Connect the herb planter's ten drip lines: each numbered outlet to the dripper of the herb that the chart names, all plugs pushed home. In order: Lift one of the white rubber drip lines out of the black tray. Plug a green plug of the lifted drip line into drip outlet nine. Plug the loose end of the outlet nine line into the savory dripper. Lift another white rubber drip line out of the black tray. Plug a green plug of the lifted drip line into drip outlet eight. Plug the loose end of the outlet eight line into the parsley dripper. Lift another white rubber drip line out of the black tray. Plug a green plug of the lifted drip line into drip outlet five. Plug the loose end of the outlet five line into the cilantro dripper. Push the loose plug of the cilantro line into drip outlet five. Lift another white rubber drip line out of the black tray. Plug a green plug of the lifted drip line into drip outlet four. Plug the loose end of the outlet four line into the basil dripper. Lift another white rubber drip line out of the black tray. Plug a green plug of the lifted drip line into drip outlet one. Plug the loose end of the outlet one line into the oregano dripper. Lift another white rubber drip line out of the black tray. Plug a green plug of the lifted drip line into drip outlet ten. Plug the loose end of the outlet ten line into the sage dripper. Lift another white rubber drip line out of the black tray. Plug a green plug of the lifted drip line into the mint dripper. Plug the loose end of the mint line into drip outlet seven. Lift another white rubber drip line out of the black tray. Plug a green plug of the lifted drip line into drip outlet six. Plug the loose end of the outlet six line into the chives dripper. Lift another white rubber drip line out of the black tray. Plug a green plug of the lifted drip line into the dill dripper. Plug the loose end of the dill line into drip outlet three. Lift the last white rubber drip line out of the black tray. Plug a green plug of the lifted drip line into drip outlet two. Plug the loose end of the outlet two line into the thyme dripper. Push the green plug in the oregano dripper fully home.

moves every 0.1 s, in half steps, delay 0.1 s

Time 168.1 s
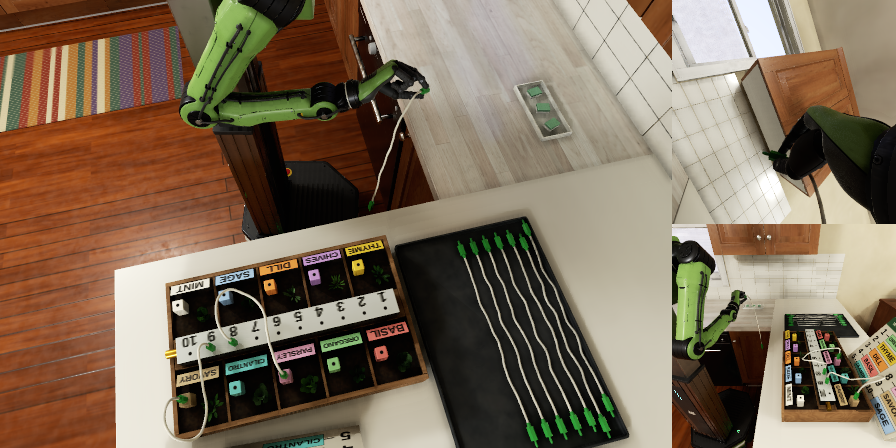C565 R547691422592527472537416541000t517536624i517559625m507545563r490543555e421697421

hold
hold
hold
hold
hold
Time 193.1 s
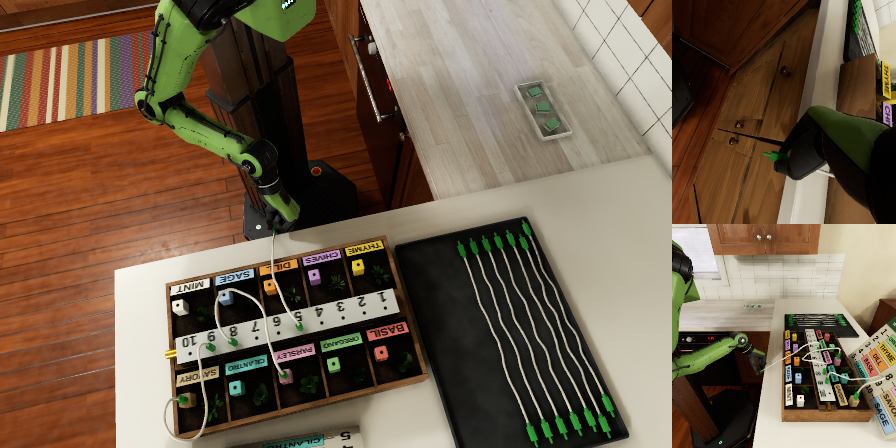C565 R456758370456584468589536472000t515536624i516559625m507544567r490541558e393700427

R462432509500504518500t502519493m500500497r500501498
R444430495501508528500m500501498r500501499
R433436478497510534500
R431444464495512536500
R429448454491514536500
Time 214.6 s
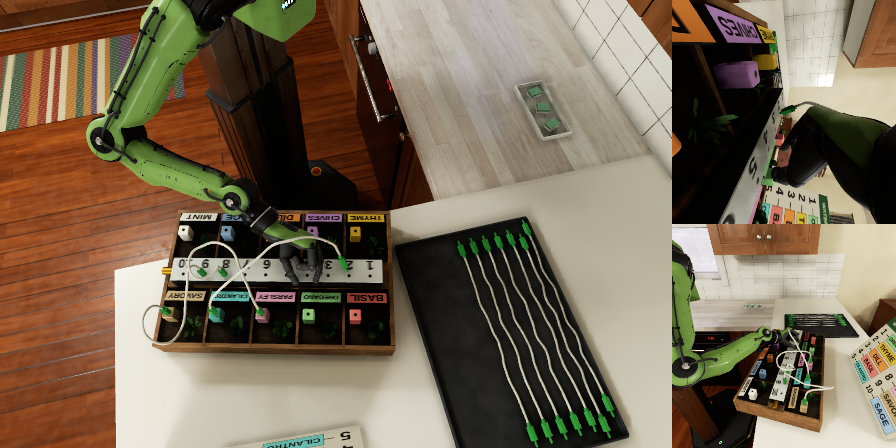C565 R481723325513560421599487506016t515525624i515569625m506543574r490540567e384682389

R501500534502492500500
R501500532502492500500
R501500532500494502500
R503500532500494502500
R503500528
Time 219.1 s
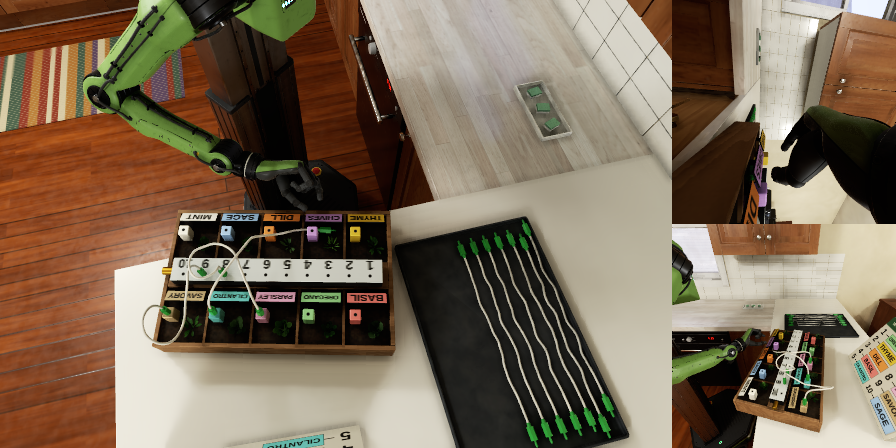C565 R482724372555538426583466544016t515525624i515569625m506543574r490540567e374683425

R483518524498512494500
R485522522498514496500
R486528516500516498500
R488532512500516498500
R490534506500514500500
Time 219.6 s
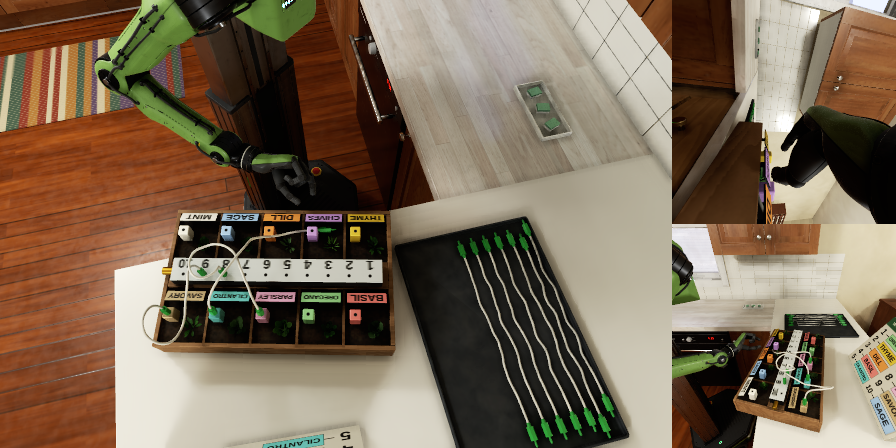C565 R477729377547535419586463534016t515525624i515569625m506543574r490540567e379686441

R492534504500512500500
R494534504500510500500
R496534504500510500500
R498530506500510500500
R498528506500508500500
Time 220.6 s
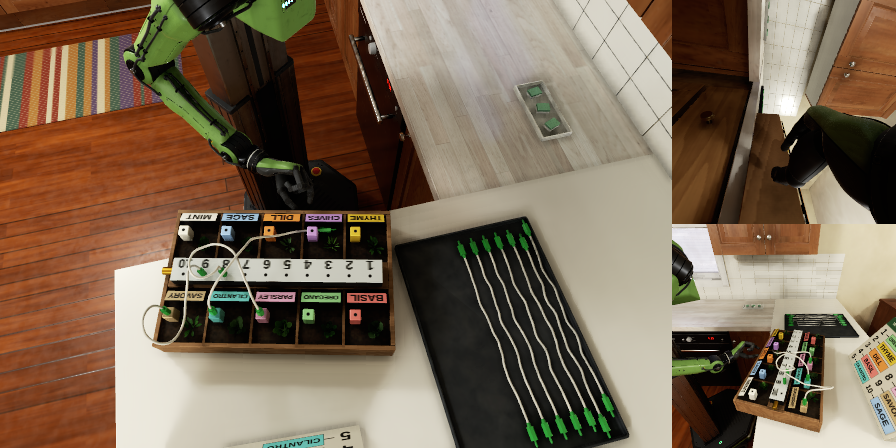C565 R475741379536535414590462522016t515525624i515569625m506543574r490540567e388690451

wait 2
R502498504510502496500t500504500i500495500
R504498508520502490500
R506496510528504485500i500495500
R506494512532504485500t500503500i500495500
R506494512534504485500t499503500i500495500
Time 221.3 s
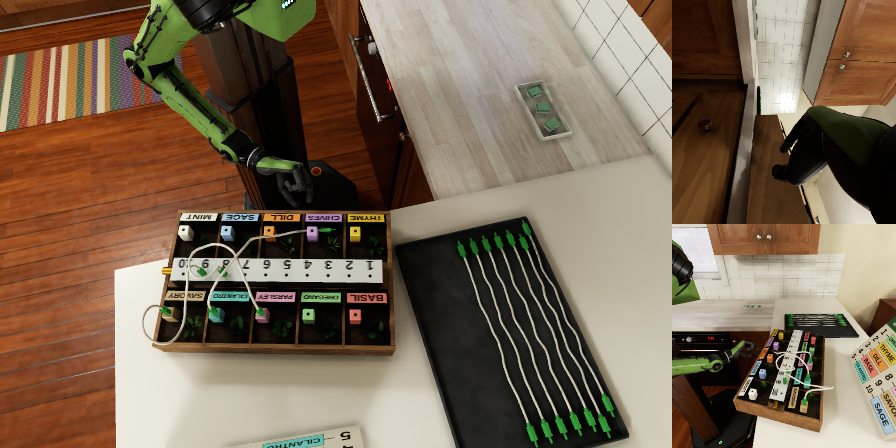C565 R476741381537545419587453514010t515529624i515564625m506543574r490540567e387690452

R506496512534506485500t500503500i501495500
R506496510534506485500t500503500i501495500
R506496510534506485500t500504500i500495500
R506496510534506487500i500495500
R506496508534506487500t500504500i500495500
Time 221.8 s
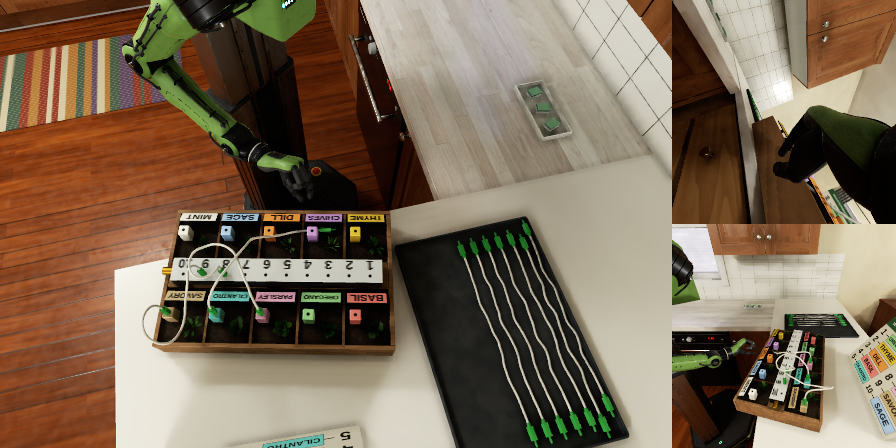C565 R478741385541563434580440492001t515534624i516556626m506543574r490540567e387688454

R506498508534506487500t500504500i501495499
R506498508534508487500t500504500
R504498508534508487500t500504500
R504496506534508487500t500504500i500499500
R504496506534508489500t500504500
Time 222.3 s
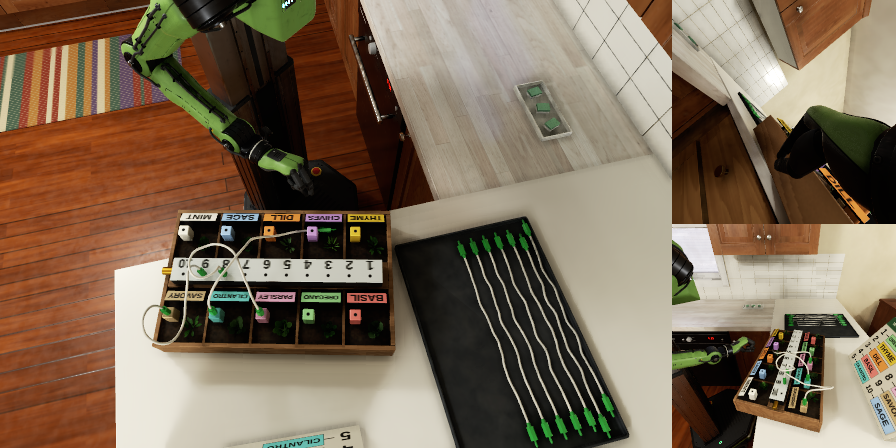C565 R480741387546575453571437468000t515538624i517551625m506543574r490540567e386688454

R504498506534510489500t500501500i499500500
R504498504534510489500t501509497i502491497m500500499r500500498
R502500504532510491500t500505498i501495498m500500497r500500497
R502498502530510491500t500507498i501493498r500500497
R502498502526510493500t500504499i500496499m500500497r500500497
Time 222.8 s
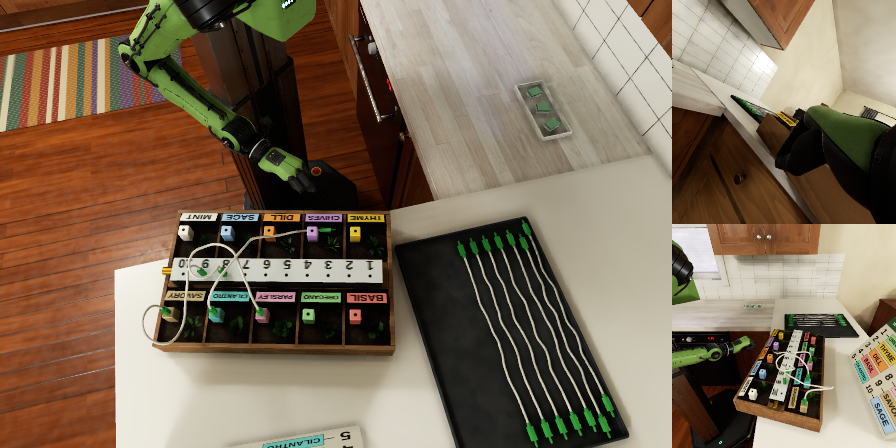C565 R481740389550582473561444444000t515540624i517551625m506543572r490540564e385687453

R500500502520508496500m500500497r500500497
R500500502514506496500t501505499m500500497
R500500500508502498500t501505498r500501498
hold
R500500500500500500500
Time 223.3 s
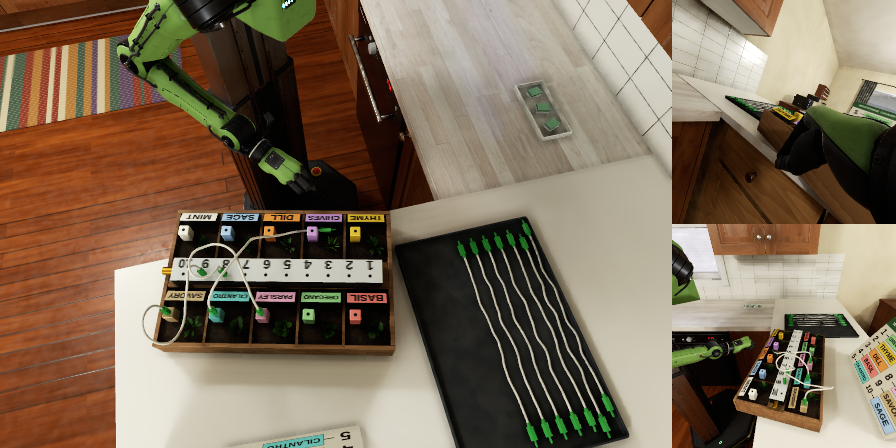C565 R481740390552583482556451434000t515540624i517551626m506543568r490541561e385687452

hold
B500500499
B500500493
Rt500504499 B500500483
B500500470
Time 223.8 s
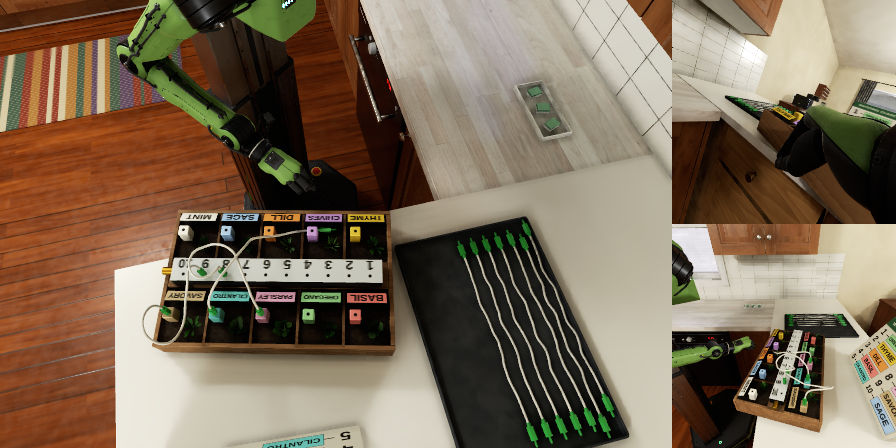C565 R480740390552583481555450433000t515540624i517551626m506543568r490541560e384687454

B500500457
Ri501497499 B500500446
B500500438
B500500431
Rt500504499i500499500r500500501 B500500425
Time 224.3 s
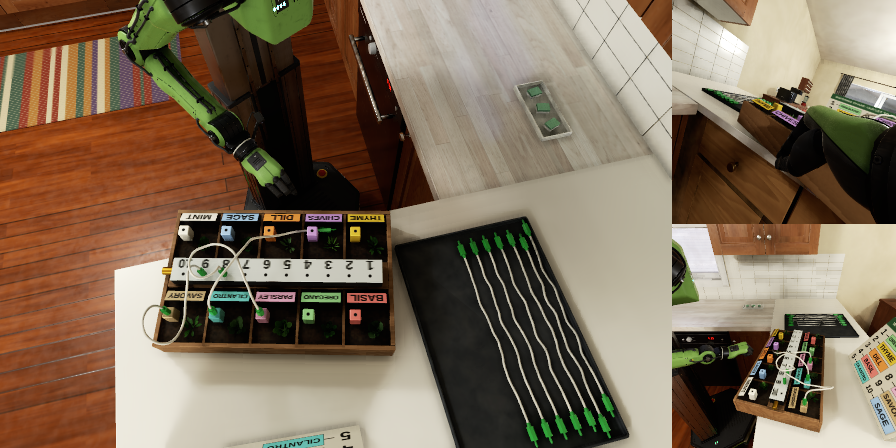C565 R465740386548583472542450424000t515539625i517550625m506543568r490541560e383687468

Ri500501500m500500502r500500502 B500500422
Ri500499499 B500500421
Rt501505498i501497499m500500501 B500500422
Rr500500499 B500500425
Rm500500499 B500500430
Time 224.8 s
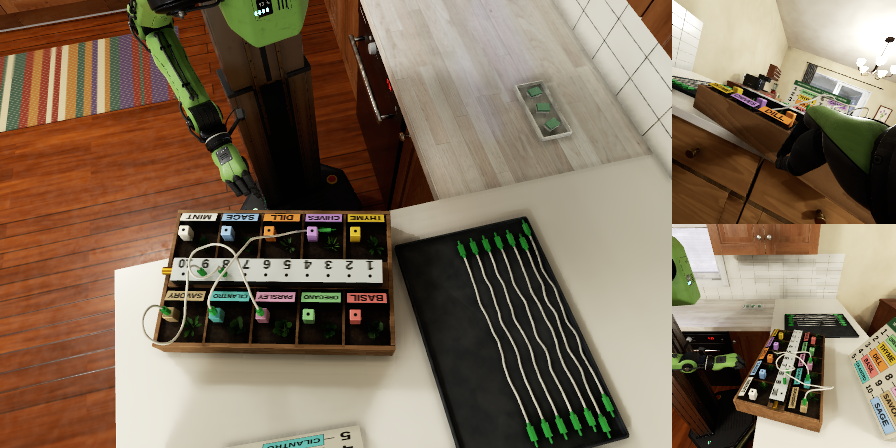C565 R442740387538583460519450415000t515541624i517552626m506543570r490541562e385687489

B500500438
Rm500501499 B500500446
Rt500504499 B500500457
B500500468
B500500481
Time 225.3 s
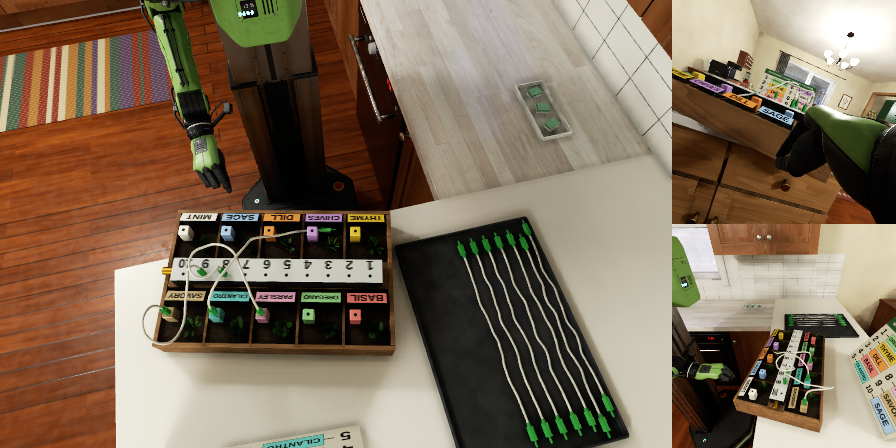C565 R426740392529583453502450413000t515540624i518552626m506544569r490541561e390687501

hold
hold
hold
R504506482500502502500 B500500500
R507510466498506502500
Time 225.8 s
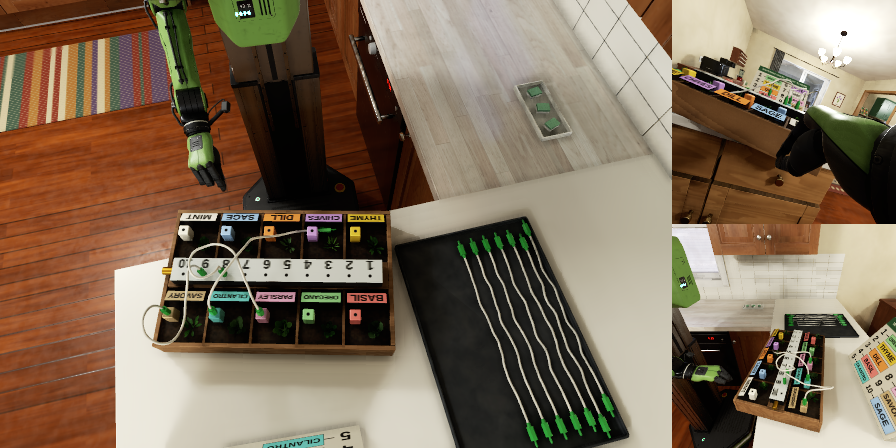C565 R424740392528583452500450413000t515541624i518552626m506544569r490541561e392688501

R511512458498506502500
R513512458500506504500
R511508462500504504500
R507506466498502502500
R503504468498500502500
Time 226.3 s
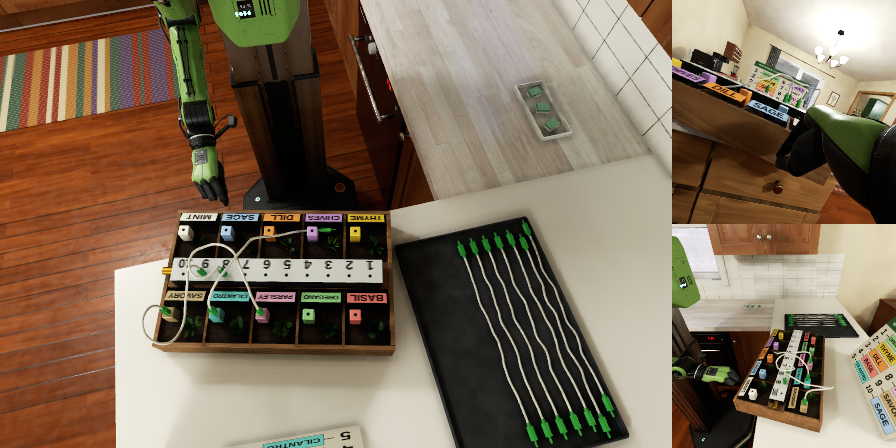C565 R426743381523583450497449414000t515541624i518552626m506544569r490541561e399697494

R501500468498500504500
R501500464498500504500
R501500458498500504500
R497504446
R495508438502500502500t501506498i500502501
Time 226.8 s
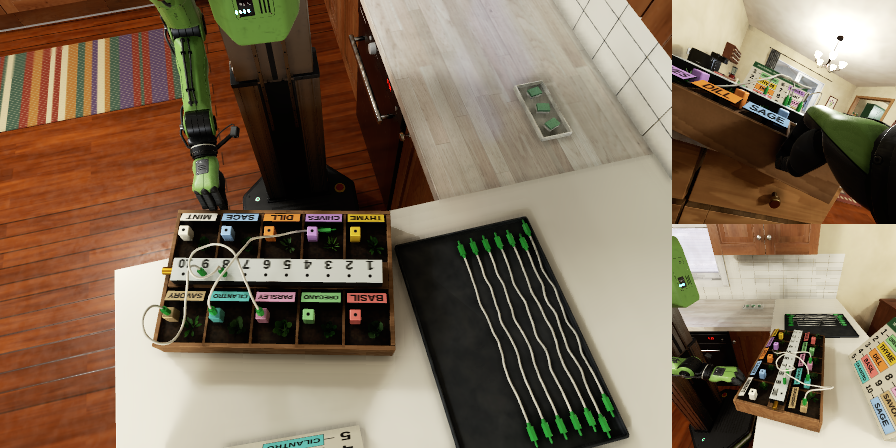C565 R427742374520583448498447415000t514536625i518545623m506544567r490541560e402702487

R492510430504500502500i499507502
R492512424504500502500t502510497i499510503
R494512420504500502500t502509497i499513504r500500501
R494512422504502504500t502510497m500501506
R502506492502500500500i499516505m500501504
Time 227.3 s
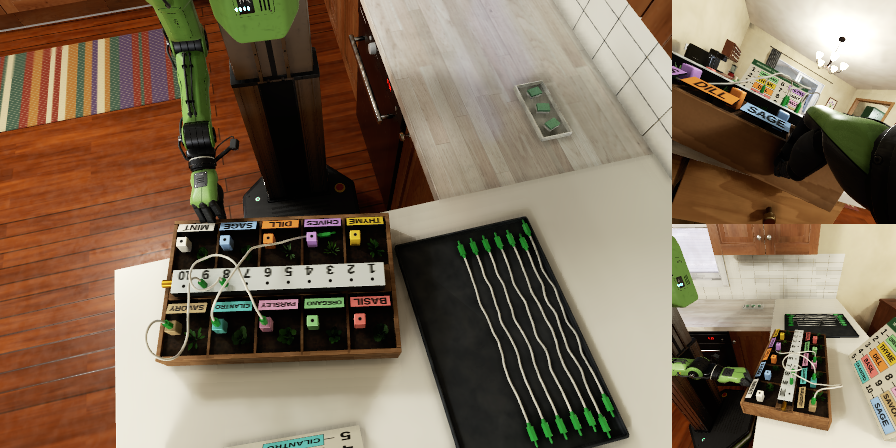C565 R426742363518583448499447415000t512530625i519536620m507542563r490541561e402707476

R504506502t502509498i499518506m500501505r500500502
Rt501504499i499516504m499501506r500499503
R496504494t501500500i499518504m499500505r500499504
Ri499519504
R494504490i498520503m500500504
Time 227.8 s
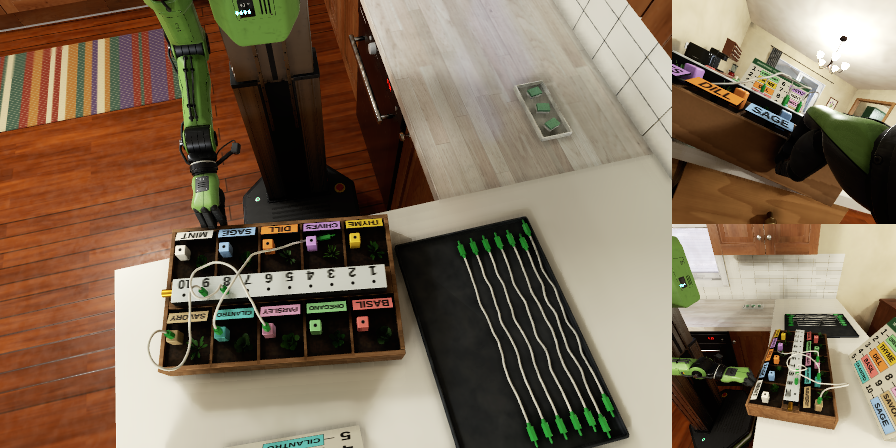C565 R427742363518583448499447415000t512533624i519544623m506543570r490540565e403706479

R496504492i498522503m500501504
R498502494i497525505m500501505
Ri496525506m500501504
R498498490t502502499i495524506
R498498490t501502500i494524507
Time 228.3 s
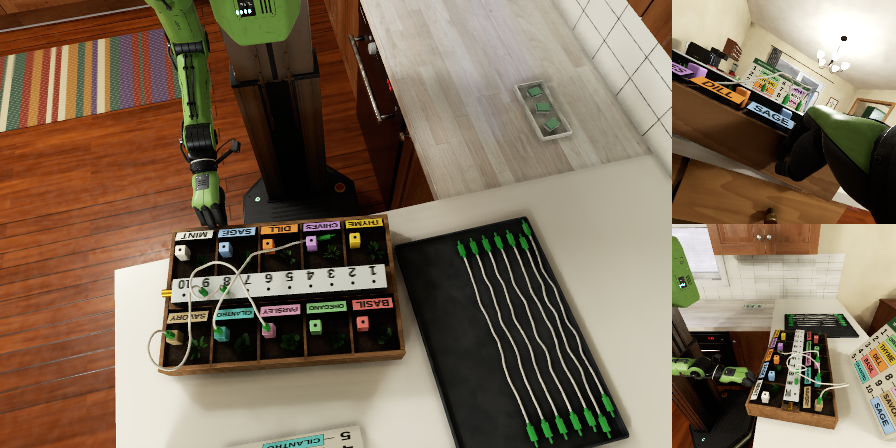C565 R427743364518584448500447415000t513534624i518547621m506544576r490540566e403705480

R498498490t501502500i493524506
R498498490t501502500m500500498
R500498492t501502500i494522504
Rt501502500
R502500496i493522503
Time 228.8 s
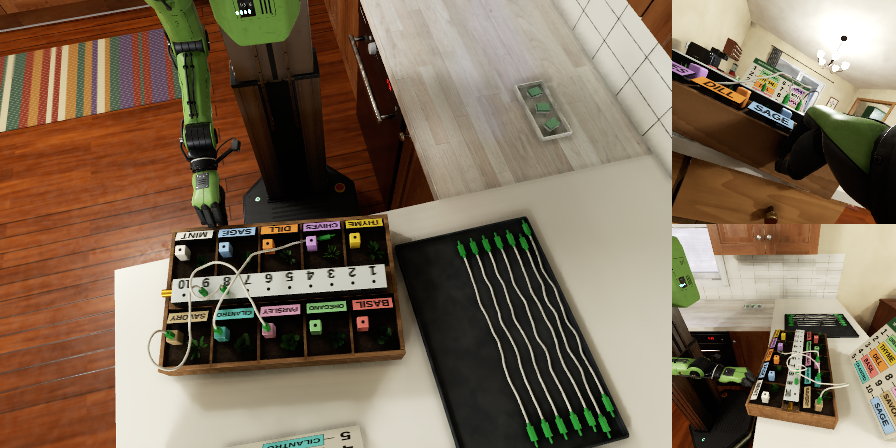C565 R427743365518584448500448415000t514537624i516553625m506544575r490540566e403705481

R508506506500502494500m500500499
R512510514502506490500t500501500
R516512516504508484500i494516502
R520514512504510480500i495510501
R520514504503512474500i496504500
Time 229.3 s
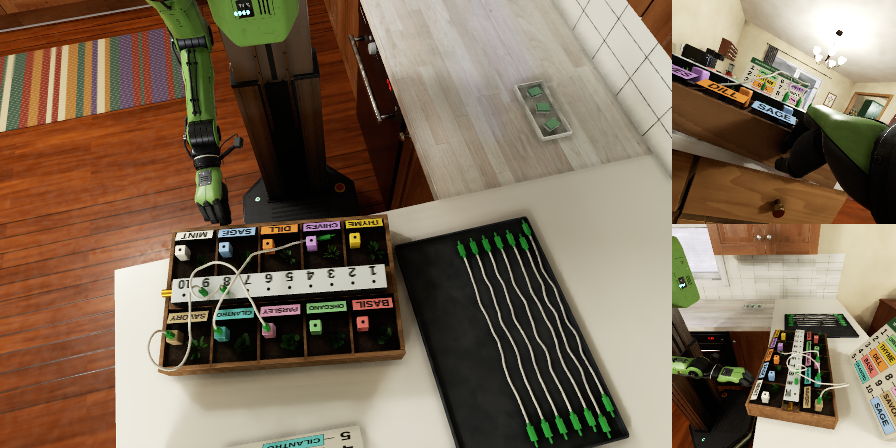C565 R430745369523583449492449414002t515538624i514568628m506544574r490540566e408704485

R516510496503512474500i497500499
R512508488504508480500i498497499
R510506482i498496499
R506504480502500502500i498496499
R503500476502496510500i498498499
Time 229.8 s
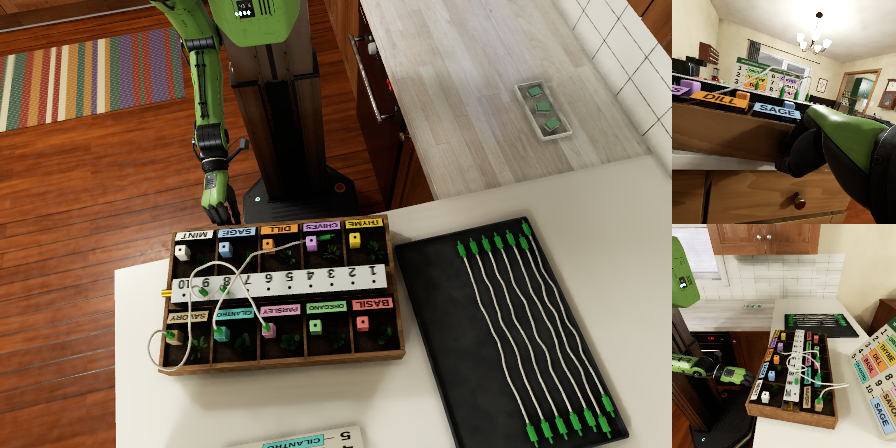C565 R434747367532580449478454414000t515539624i515560627m506544574r490540566e411705483

R503500474502494514500i498500500
R503500468504494514500i498501500
R503502462510494514500i498501501m499501502
R503504454516494516500
R503504450522492517500m499503505
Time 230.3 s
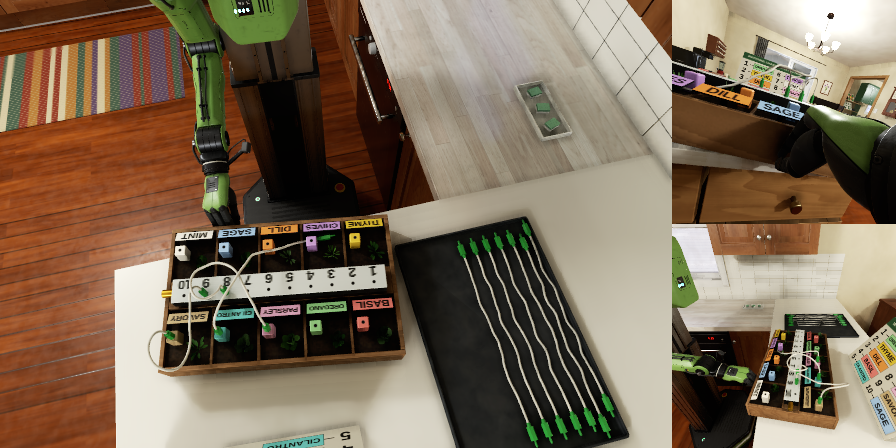C565 R434747365526585453486455412000t515539624i516553625m507540569r490540566e412707478

R507502450526492517500
R511500454528492517500m499506508
R515498458528490517500m499507509
R517494464526490515500m499508510
R519492468520492512500i500500499m499509511
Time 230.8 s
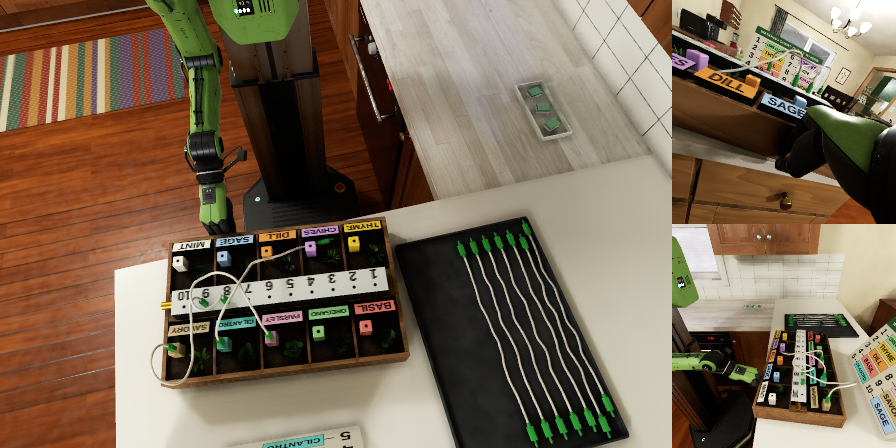C565 R432747360516595472496473404000t515539624i516556627m507538567r490540566e412711467

R519492472514492508500i500499499m498509511
R517494476510494506500m498509510
Rm498509509
R516494482m498509509
Ri500499500m498509509
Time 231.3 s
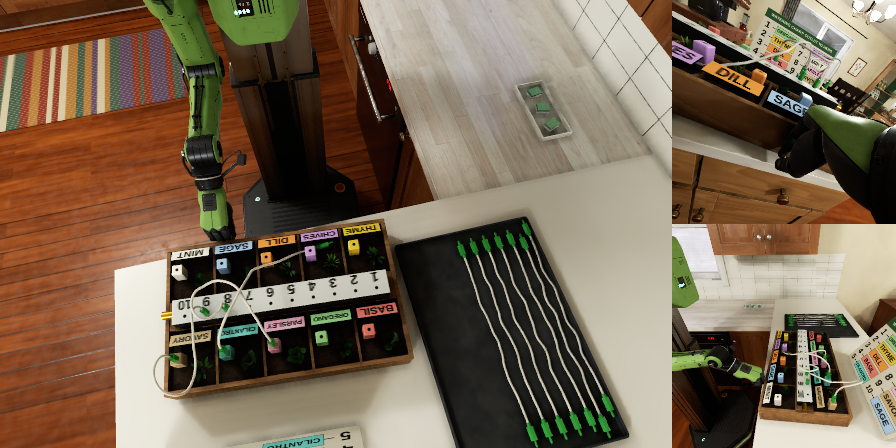C565 R432747359513597481499481402000t515539624i516555626m507542573r490540566e413712463

Rm498509509
hold
hold
Rm500507506
hold
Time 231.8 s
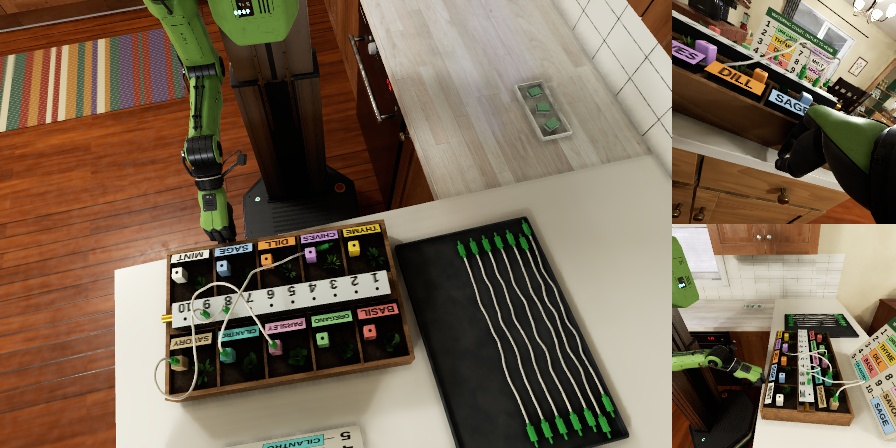C565 R432747359513597481499481402000t515539624i516555626m505545576r490540566e413712463

Rm500507505
R510496484
Rm500505504
R510496490504496504500m500504504
R514498500510494504500m500504503
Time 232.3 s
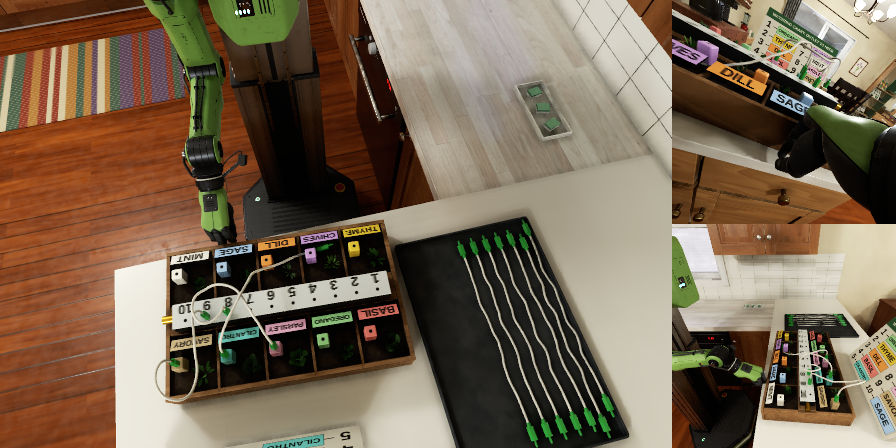C565 R433747359513597481500481402000t515539624i516555626m506546577r490540566e414712463

R516498512516492506500
R517500524520490508500m499502502
R519502526520484512500m500500501
R518502522518476516500m500496497
R518500514514470518500m501495495
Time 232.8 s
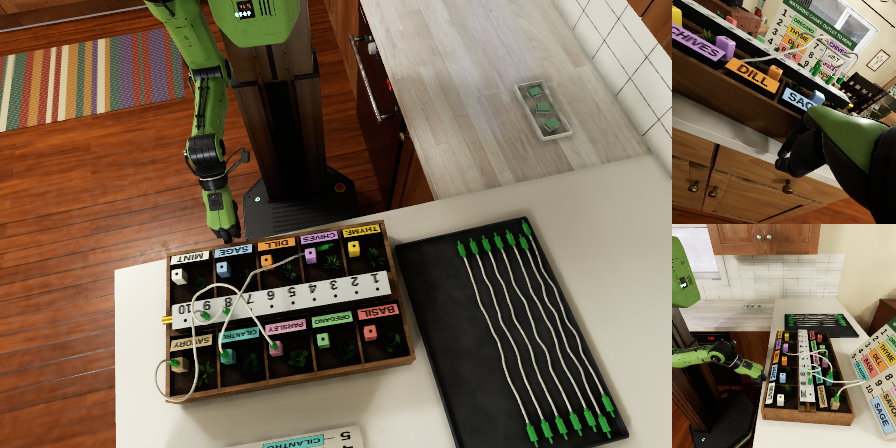C565 R436747364507600496510495401000t515539624i516555626m506549579r490540566e419712461

R520498508510468518500
R524500505512472512500
R528498503516484504500m500499499
R528498501518500494500
R522498497514518486500
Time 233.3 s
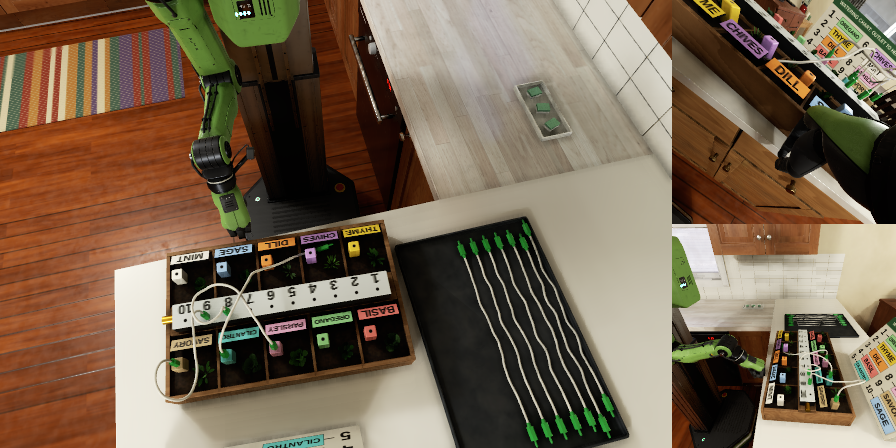C565 R441746366498600509530509405000t515539624i516554626m506544575r490540566e426713454

R516500496512528484500
R512502496512532482500
R510502496512534482500
R510502494512532484500
R510500490508528486500
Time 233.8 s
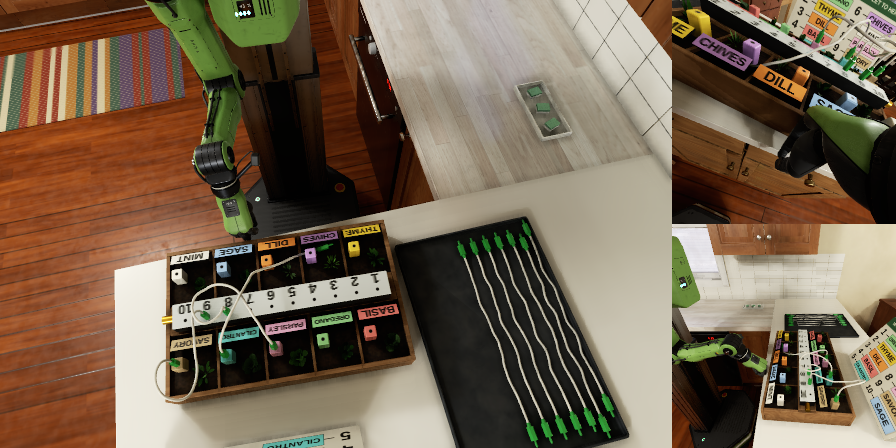C565 R446747365517597518507517402000t515539624i516554626m506544574r490540566e427713451

R508500486504522488500
R508500482500514492500
R506500480494506496500
R503500474492500498500
R505498468490498500500
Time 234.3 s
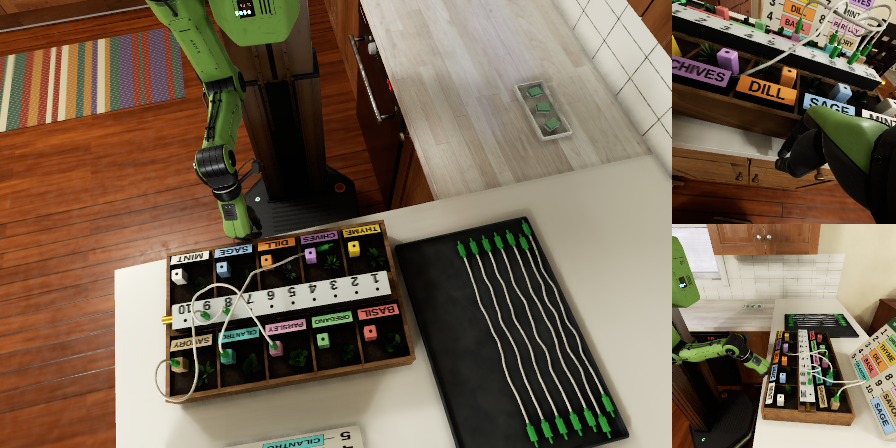C565 R448747363527595514494517402000t515539624i516554626m506542573r490540566e427713450

R505498460490498500500
R509496456492496500500m500502502
R511494454492494502500m500502503
R513494454492494502500m499503504
R515492454492492502500
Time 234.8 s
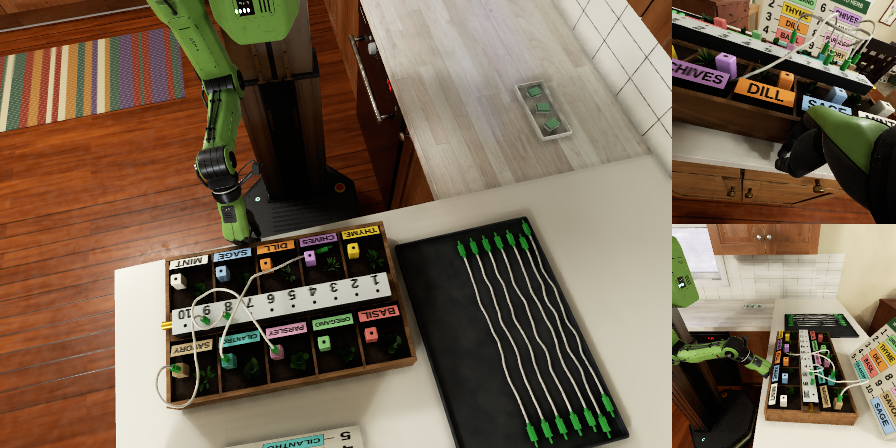C565 R447748358526596505494506400000t515539624i516554626m507541570r490540566e426713450

R517492454492492504500m499504505
R517490452494490506500
R517490452496488506500m499505506
R517490450496488508500
R517492450498488508500m498505506
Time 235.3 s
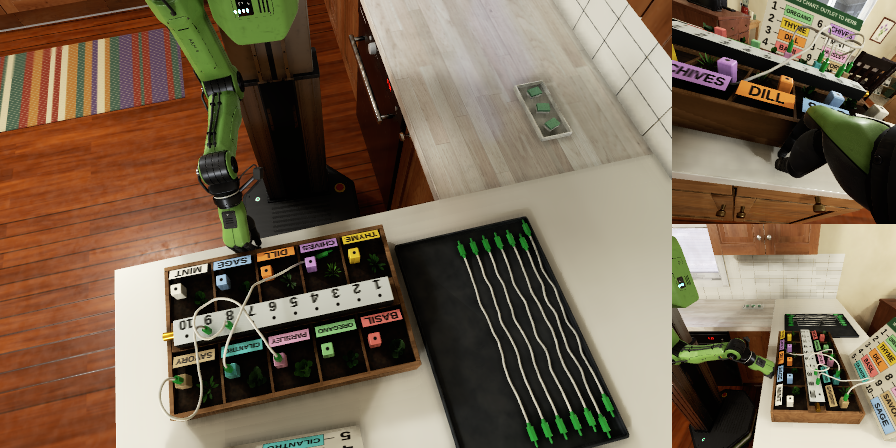C565 R448748352526597497496498400000t515539624i516554626m507541571r490540566e427713448

R517492454500488508500m498506506
Rm498506507
Rm498507507
hold
Rm499507507
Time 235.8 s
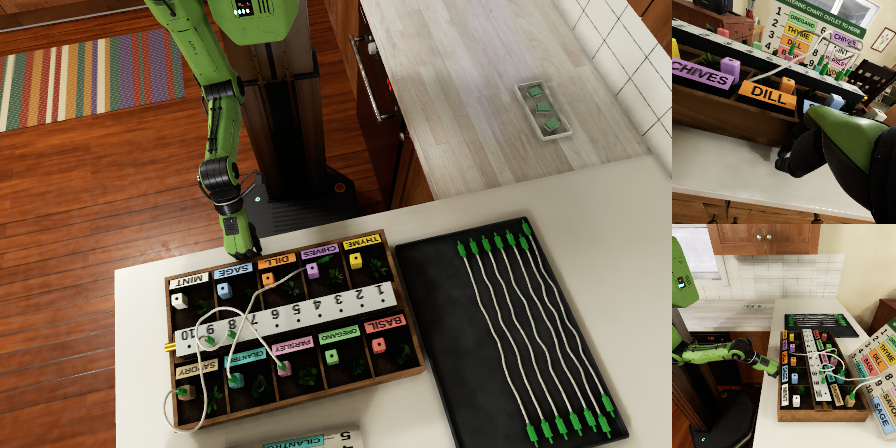C565 R449748348524597496499497400000t515539624i516554626m506541572r490540566e427713445

Rm499508508
Rm499508508
Rm499508508
R510490486502496502500t501492500i499509500m499509508
R506484496506498502500t501487500i499514500
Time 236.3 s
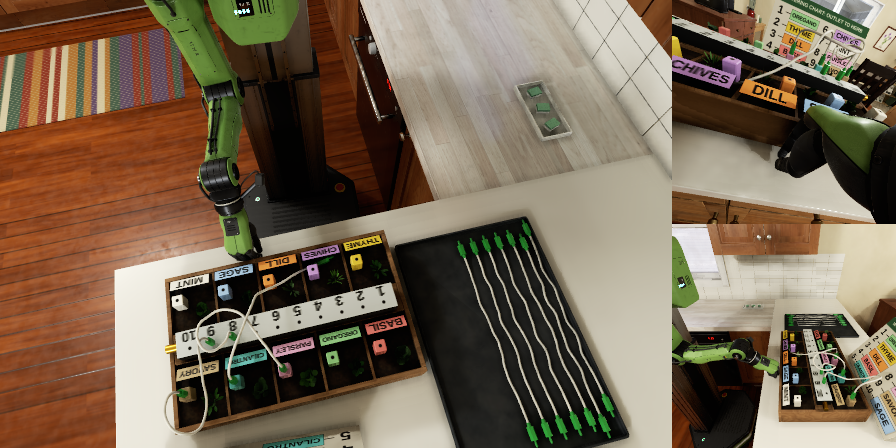C565 R449748349523597497500498400000t515539624i516555626m506543574r490540566e427713445

R496474502508496504500t500488500
R480464504504490512500m500507506
R466462499500484518500
R454462491497480526500m500503503
R448464485493476530500m500501501
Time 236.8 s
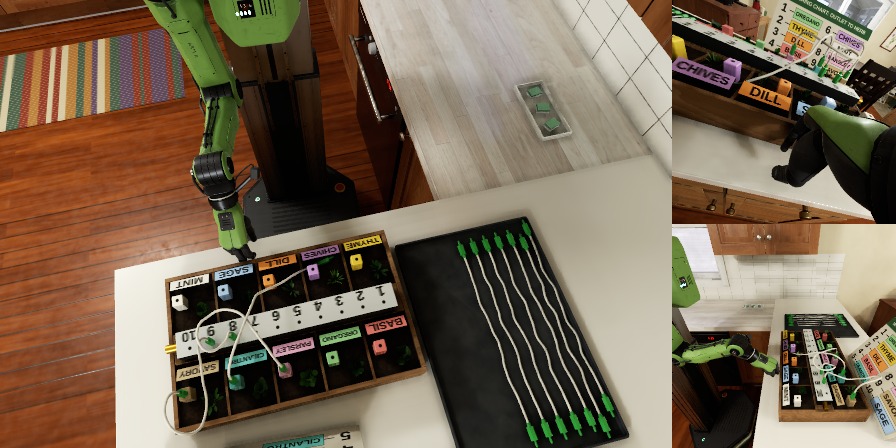C565 R444741351515599502505501400019t515526624i515568626m505551581r490540566e423713443

R448464485493476530500m500496497
R448462487493476530500m501494495
R448460489493476530500m501494495
R448460489493478530500
R448460489495478530500
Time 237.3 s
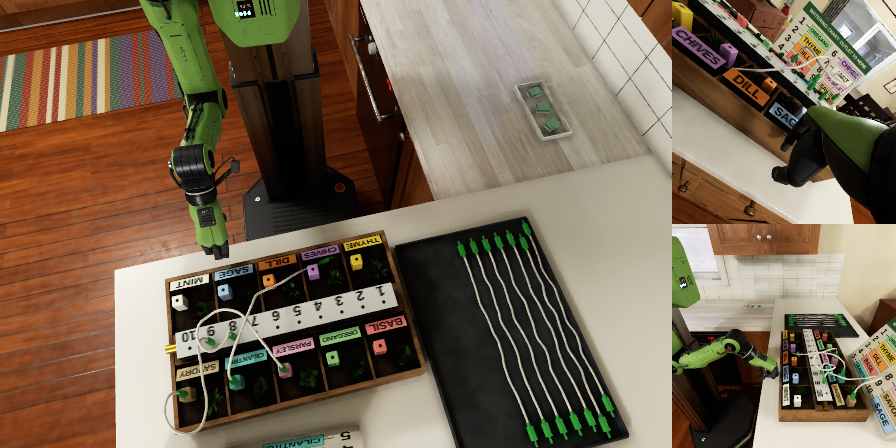C565 R429731347488599495527499404016t515526624i515568626m506546577r490540566e414713437

R448458489495478530500m500499499
R450456491495480532500m500499499
R450456493495480532500m500499499
R452454495497480532500m500499499
R456456497497482528500
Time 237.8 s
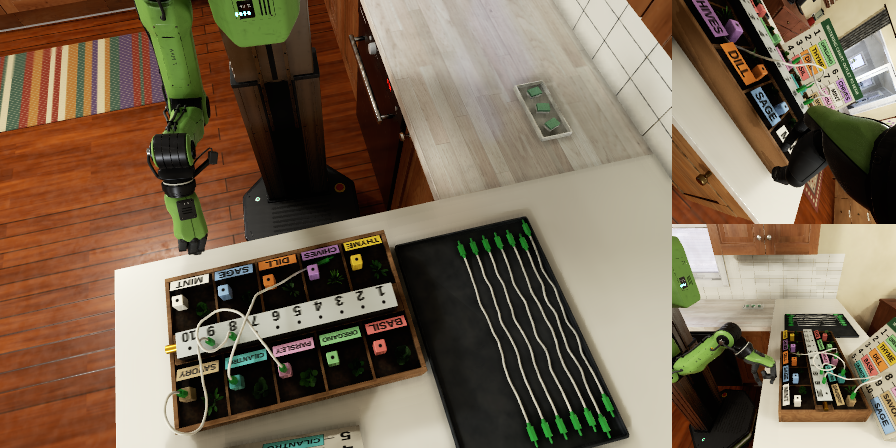C565 R414720345462591486544505411016t515526624i515568626m506544575r490540566e404712430

R462462497499486526500
R468470497498488520500
R476476499498492516500
R486484500500494510500
hold
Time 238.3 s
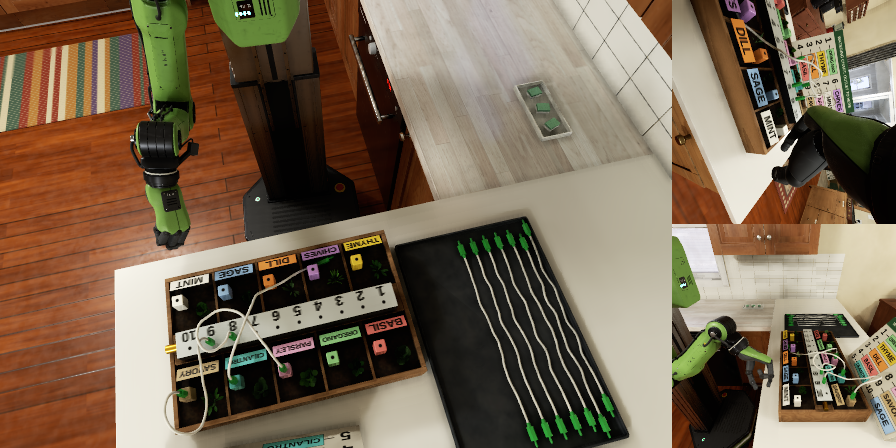C565 R405711344447582479553513416015t515526624i515568626m506544575r490540566e398710427

R498498500
hold
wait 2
R502500500
B500500509
B500500524
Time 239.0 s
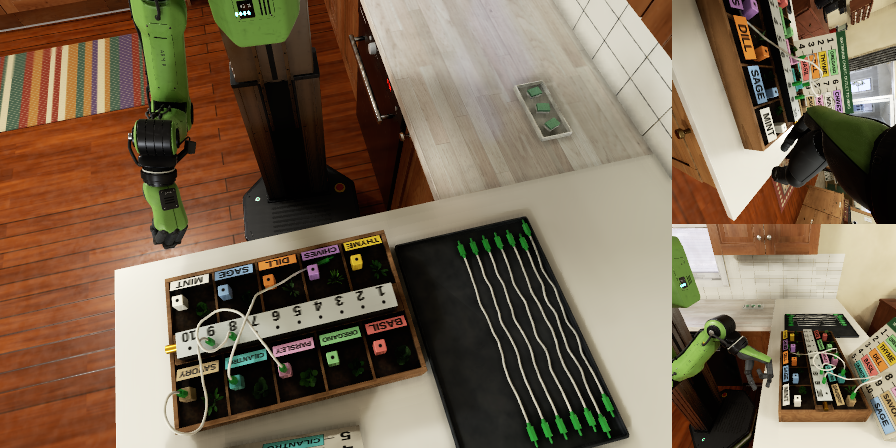C565 R405710344447582479553514416015t515526624i515568626m506544575r490540566e398710426

B499500542
B499500556
R504500498 B500500566
B501500569
B500500567
